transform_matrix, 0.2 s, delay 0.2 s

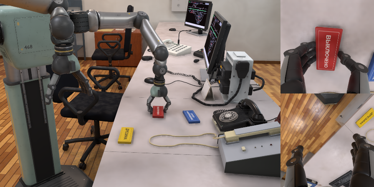R 533 -77 299, 0 0 -100, 0 100 0, 126, tips 0 -75 145, 23 74 147, 0 74 147, -23 74 147. L 416 497 19, -1 0 -100, 71 71 -1, 55, tips 0 36 145, 23 -37 147, 0 -37 147, -23 -37 146. Camera 1369 -477 666, -69 61 -38, 66 75 0
right matrix: -1.000 -0.001 -0.002 0.533 -0.001 1.000 -0.003 -0.077 0.002 -0.003 -1.000 0.299; gripper: 0.126; thumb: 0.000 -0.075 0.145; index: 0.023 0.074 0.147; middle: 0.000 0.074 0.147; ring: -0.023 0.074 0.147
left matrix: -0.705 0.709 -0.008 0.416 0.709 0.705 -0.002 0.497 0.004 -0.007 -1.000 0.019; gripper: 0.055; thumb: 0.000 0.036 0.145; index: 0.023 -0.037 0.147; middle: 0.000 -0.037 0.147; ring: -0.023 -0.037 0.146

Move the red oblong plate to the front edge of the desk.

right matrix: -1.000 -0.001 -0.001 0.533 -0.001 1.000 -0.002 -0.077 0.001 -0.002 -1.000 0.299
left matrix: -0.705 0.709 -0.007 0.416 0.709 0.705 -0.002 0.496 0.004 -0.006 -1.000 0.048; gripper: 0.041; thumb: 0.000 0.022 0.142; index: 0.023 -0.029 0.146; middle: 0.000 -0.030 0.145; ring: -0.023 -0.029 0.145
